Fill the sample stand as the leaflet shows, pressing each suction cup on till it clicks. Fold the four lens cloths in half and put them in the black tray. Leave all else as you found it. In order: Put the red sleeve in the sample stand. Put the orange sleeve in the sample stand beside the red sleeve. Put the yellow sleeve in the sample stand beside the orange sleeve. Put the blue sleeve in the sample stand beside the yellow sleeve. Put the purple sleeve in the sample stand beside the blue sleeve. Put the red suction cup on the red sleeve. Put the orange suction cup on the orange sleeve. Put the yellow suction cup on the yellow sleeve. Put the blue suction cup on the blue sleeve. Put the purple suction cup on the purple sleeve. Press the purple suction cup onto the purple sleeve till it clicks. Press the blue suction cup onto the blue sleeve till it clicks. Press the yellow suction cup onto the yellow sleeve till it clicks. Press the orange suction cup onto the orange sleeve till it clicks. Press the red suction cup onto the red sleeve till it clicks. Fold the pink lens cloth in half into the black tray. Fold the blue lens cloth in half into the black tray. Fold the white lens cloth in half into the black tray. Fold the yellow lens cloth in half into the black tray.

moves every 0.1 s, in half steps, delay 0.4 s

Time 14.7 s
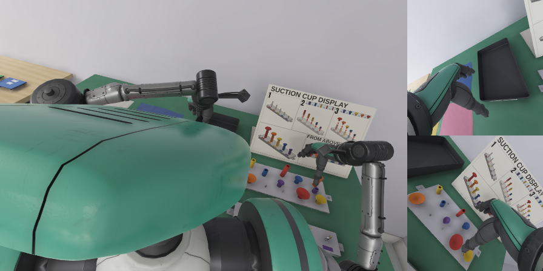C542 R604620356500600500497500600096t515488623i521606624m504606625r487607622l472604602e608631274 L511603382500600499503499400096t515512623i521394624m504394625r487393622l472396602e427568346

hold
R499492498e498500501 L499492498e503508503
R499478498e494490508 L501476496e508516506
R501460497502500499500e493474509 L501458496502500499500e511512502
R501446497e494460508 L501446496e516504498
R499440496e499452509 L499442498e520498495
R499446498e500452506 L500448500e519496493
R501456502e497458503 L501460502e516492492
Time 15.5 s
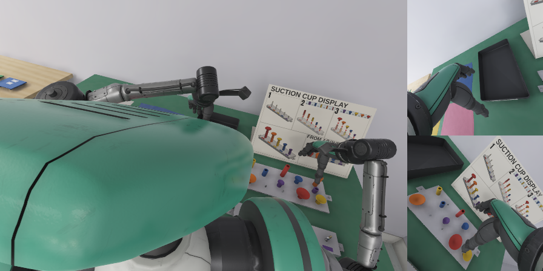C542 R604617356499600500497500600096t515488623i521606624m504606625r487607622l472604602e607630275 L511600382500600499503499400096t515512623i521394624m504394625r487393622l472396602e428570346

R499462503e496460499 L499466503e516494490
R499466503e493464498 L501470502e518500490
R500478500498500501500e490474497 L499480503498500501500e518510491
R501494502e492490501 L501496502e515520495
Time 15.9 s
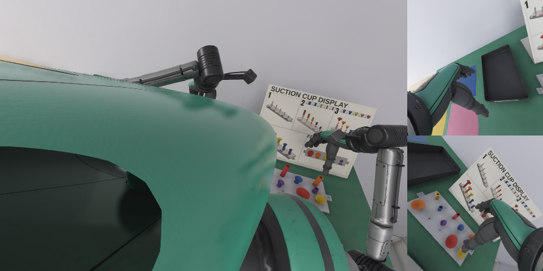C542 R604605356500600500497500600096t515488623i521606624m504606625r487607622l472604602e607621277 L511588381500600500503500400096t515512623i521394624m504394625r487393622l472396602e431570345

Le508518499
hold
hold
hold
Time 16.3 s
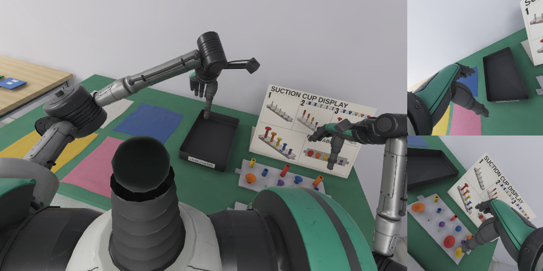C542 R604599356500600499497501600096t515488623i521606624m504606625r487607622l472604602e606613277 L510583382500600499503499400096t515512623i521394624m504394625r487393622l472396602e435570343

B498500500
B490498500
L499498498 B478495500
B464492500
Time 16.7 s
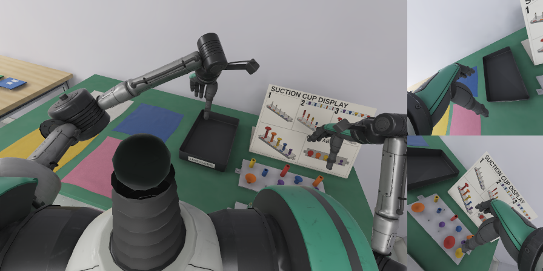C542 R604600357499600499497501600096t515488623i521606624m504606625r487607622l472604602e605613277 L511583382500600499503499400096t515512623i521394624m504394625r487393622l472396602e436572343

B453490499
B444488499
B439487500
B437486500
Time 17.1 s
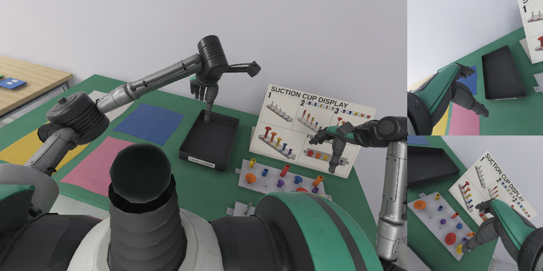C542 R605600352500600499497501600096t515488623i521606624m504606625r487607622l472604602e606613273 L512584378500600498503498400096t515512623i521394624m504394625r487393622l472396602e437572339

B438486499
B442487499
B449489500
B459491500
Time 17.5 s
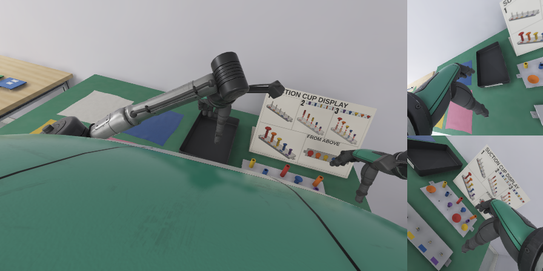C542 R612600327500600499497501600096t515488623i521606624m504606625r487607622l472604602e612613251 L518583353500600499503499400096t515512623i521394624m504394625r487393622l472396602e442572317

B471494500
B485497500
hold
hold
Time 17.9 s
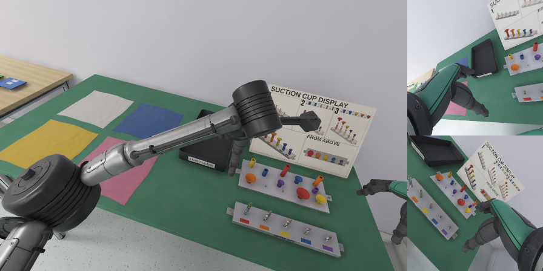C542 R618600304499600500497500600096t515488623i521606624m504606625r487607622l472604602e618613227 L524583329500600500503500400096t515512623i521394624m504394625r487393622l472396602e448572294

hold
hold
hold
hold
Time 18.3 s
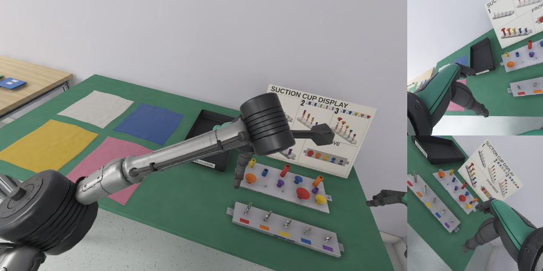C542 R619600299499600500497500600096t515488623i521606624m504606625r487607622l472604602e620613219 L525583325500600499503499400096t515512623i521394624m504394625r487393622l472396602e450572286

hold
hold
hold
Ri501500500r500487501l500497502
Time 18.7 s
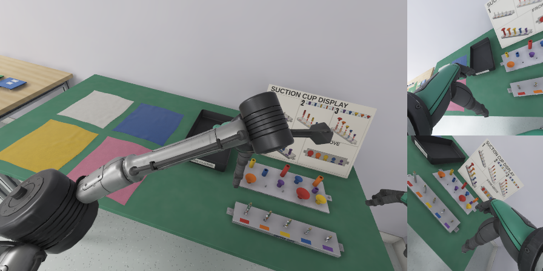C542 R619600299500600500497500600096t515488623i521606624m504606625r487607622l472604602e620613220 L525583324500600499503499400096t515512623i521394624m504394625r487393622l472396602e450572286

Ri502500500m501500500r500460494l502476507
Ri502500500m502500500r502440468l506444494
Rm502500500r503451451l507440465
Rr503478455l504465454
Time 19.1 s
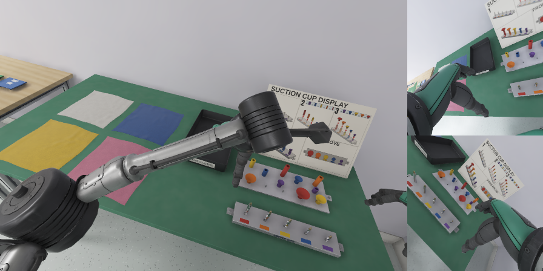C542 R619600299500600499497501600096t515488623i521606624m504606625r487606622l472604602e620613220 L525583325500600499503499400096t515512623i521394624m504394625r487393622l472396602e450572286

Rl501493468
Rl500501487
Rt500501500i500497501m500499500r500500497l501501495
R496500508500502500500t500506501i500490501m500493500 L492500503e489494500
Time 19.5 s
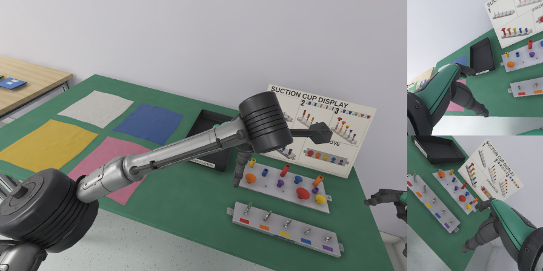C542 R619600299500600499497501600096t515488623i523606624m506606625r490541581l479539583e620613220 L525583325500600499503499400096t515512623i521394624m504394625r487393622l472396602e450572286

R492502520t500511501i500486501m500488500e509486497 L480502509e472486499
R484506539500506500500t500515501i501488500m500488500e521468495 L457506517e448478497
R476512559500510500500t500513500i501489500m500488500e525458506 L437510526e428476494
R470514576500512500500t500512500i500489500m500488500 L423510534e422476489
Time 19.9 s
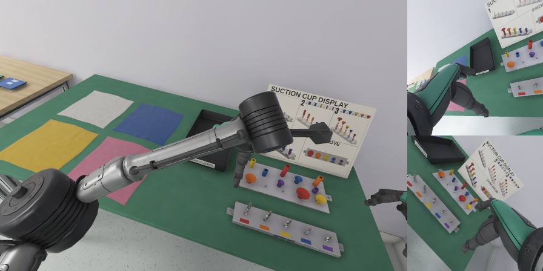C542 R619600299500600499497501600096t515489623i523604625m506606625r490540566l479539560e620613220 L525583325500600499503499400096t515512623i521394624m504394625r487393622l472396602e450572286

R468514583502512499500t500513500i500489500m500488500 L417512536e425492486
R469516585503514501500t500506500i500496500m500489500e517454541 L415514536e428506483
R468516583503514501500t500504500i500496500m500495500e511454549 L417514536
R469514585503514501500t500503500m500496500e505454557 L417512536
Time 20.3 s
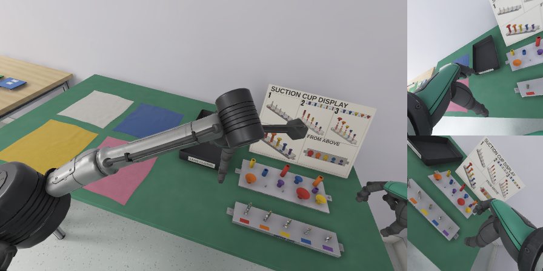C542 R616602308500600499502501600067t515505624i524586626m506590625r490540566l479539560e623607220 L516585329500600499503499400096t515512623i521394624m504394625r487393622l472396602e441568286

R470514585504514501500e492478567 L416512534
R470516585504514501500t500504499i500497499m500496499l500500499e471512580 L415516534
R467516586503514501500t500499500i500499500m501500500 L417514536
R467514586502514499500t500501500m500501500 L417512536502498499500
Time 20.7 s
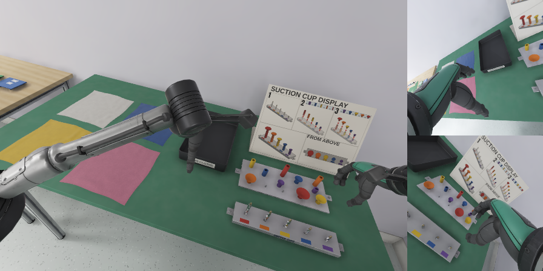C542 R609605326500600498512502599049t515514624i524578626m506578625r490540566l479539560e627597228 L499588337500600499503499400096t515512623i521394624m504394625r487393622l472396602e426568282

R469516585502514499500t500500501 L417514536
R470524578504512499500t500501500l500500501 L415514536
R475536573504508499500 L417514536
R481550566502504499500 L418512533
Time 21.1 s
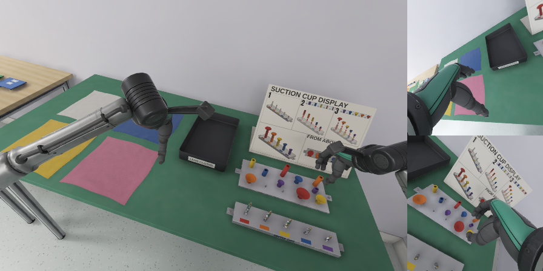C542 R604609343499600499522501598044t515517624i524576625m506576625r490540566l479539559e623596244 L481591344500600499503499400096t515512623i521394624m504394625r487393622l472396602e415571278

R486558558 L422510532
R492552543 L437510526
R494536530 L457506517
R497518516 L477502508
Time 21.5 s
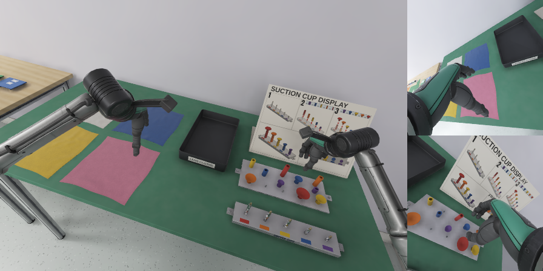C542 R598615359500600499529501596044t515518624i524576626m506577625r490540566l479539560e612600259 L464594352500600500503500400096t515512623i521394624m504394625r487393622l472396602e407574273

hold
hold
hold
hold
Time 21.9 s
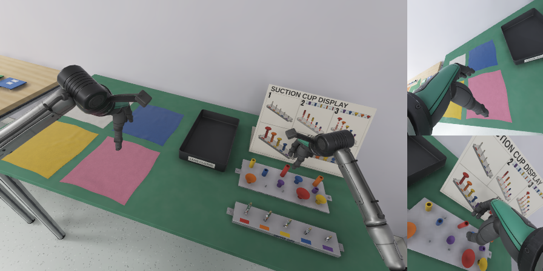C542 R597624367500600499529501596044t515518624i524576626m506577625r490540566l479539560e606602264 L452596357500600500503500400096t515512623i521394624m504394625r487393622l472396602e403575270

hold
hold
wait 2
R500504500t500504500i500496500m500496500 L502498499
R501510502t500505500i500497500m500498500l500500499
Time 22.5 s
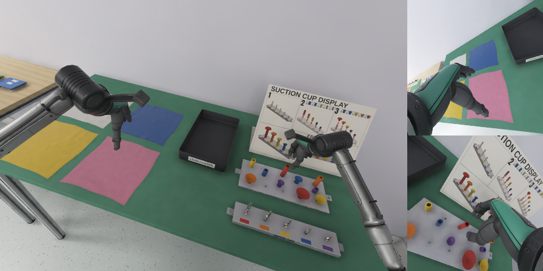C542 R597625367500600500529500596044t515518624i524576626m506577625r490540566l479539560e606602264 L452596357500600500503500400096t515512623i521394624m504394625r487393622l472396602e402575269

R500522506t501516497i499492498m500493498r500501498l500500498
R501530508t500501500i500498500m500499500r499500500l501500500
R499536509i500501501m500500501r500500501l500500501
R500538506i501503501 L499500498
R501538502i500501500
R500536500
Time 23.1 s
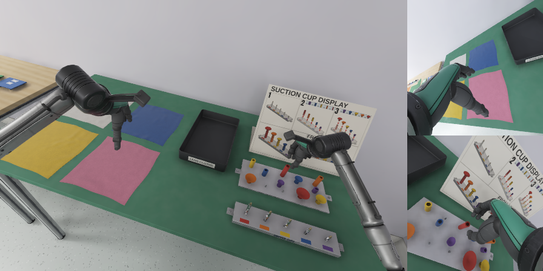C542 R597627368500600500529500596032t515525624i523571625m506573625r490540565l479539559e605603264 L452596357500600500503500400096t515512623i521394624m504394625r487393622l472396602e402575270

R500526500
R500518500
hold
R499502498
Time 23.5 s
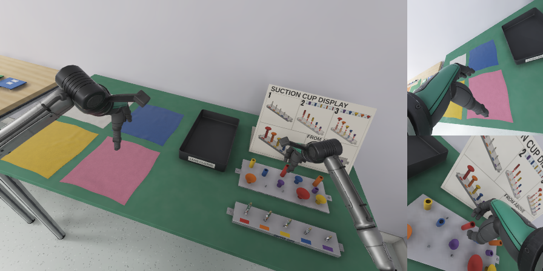C542 R597635369500600500529500596036t515522624i524572626m506573626r490540566l478539560e604605264 L452596357500600500503500400096t515512623i521394624m504394625r487393622l472396602e402575269

hold
hold
hold
Rt500505500i500494500m500494500
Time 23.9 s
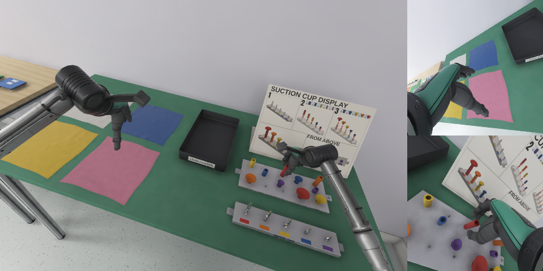C542 R597639369500600500529500596036t515522624i524572626m506573626r490540566l478539560e604607263 L452596357500600500503500400096t515512623i521394624m504394625r487393622l472396602e402575269

hold
Rt500505500i500494500m500494500
Rt500504500i500494500m500494500
Rt500504500i500494500m500494500
Rt500504500i500494500m500494500
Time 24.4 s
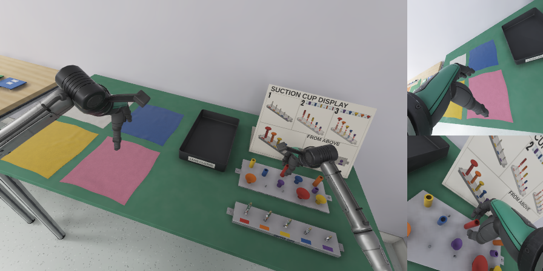C542 R597639369500600500529500596030t515524624i524569626m506570626r490540566l478539560e604607263 L452596357500600500503500400096t515512623i521394624m504394625r487393622l472396602e402575269

Rt500504500i500494500m500494500
Rt500504500i500494500m500494500
Rt500499500m500494499
Rt500508498i499496498m500496498r500500499l501500499
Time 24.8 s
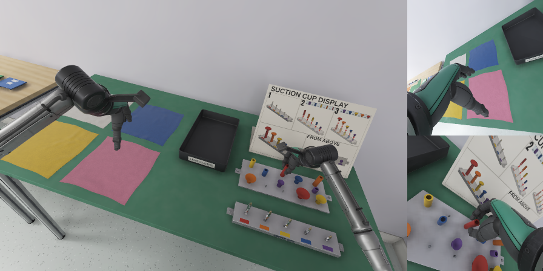C542 R597639369500600500529500596017t515529624i524561626m506562626r490540566l478539560e604607263 L452596357500600500503500400096t515512623i521394624m504394625r487393622l472396602e402575269

R500500500t501517494i498494497m500494496r500500497l501500497
Rt502525491i498492496m500492495
Rt502522492i498491496r500500497l501500497
Ri498490496m499489495r500500497
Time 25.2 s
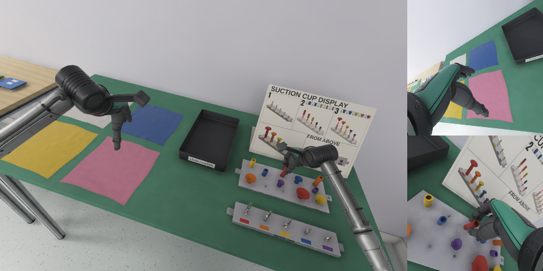C542 R597639369500600500529500596012t515529625i524556626m506557626r490540566l478539560e604607263 L452596357500600500503500400096t515512623i521394624m504394625r487393622l472396602e402575269

Rt502520493r500500497l500500498
Rt502517494i499492497m499490495r500500497l500500498
Rt501514496i499493498m499492496r500500497l500500498
R500496500l500501498
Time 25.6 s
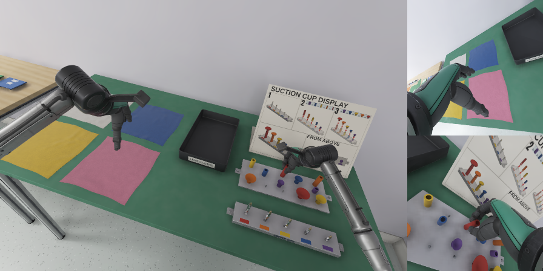C542 R597639369500600500529500596009t515533624i523556625m507558626r490540563l479539556e604607263 L452596357500600500503500400096t515512623i521394624m504394625r487393622l472396602e402575269

R500490500r499501498l500501498
R500478500l500501498
R499464498
R495454493r500501499l500501499
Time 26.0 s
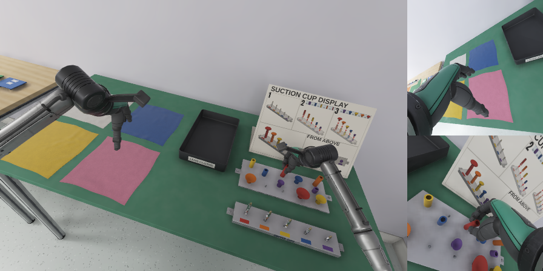C542 R597639369500600500529500596009t515533624i524556625m506558625r491540559l479540554e604607263 L452596357500600500503500400096t515512623i521394624m504394625r487393622l472396602e402575269

R489448487
R476442474
R461438463r500501499
R449442452t502516495e516490490
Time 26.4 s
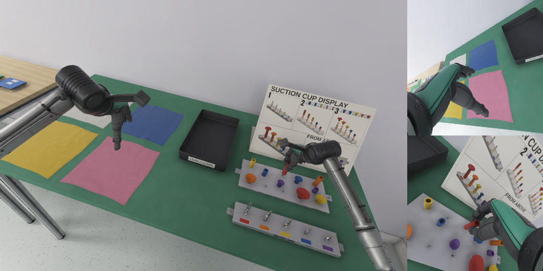C542 R597634369500600500529500596009t515533624i523556625m506558625r490541557l479541552e604605264 L452596357500600500503500400096t515512623i521394624m504394625r487393622l472396602e402575269

R443452446t502518494i499492497m500491496r500501499
R438466439t502520493i498491496m500490495
R431480437t502521492i498490496m500489495
R429486436
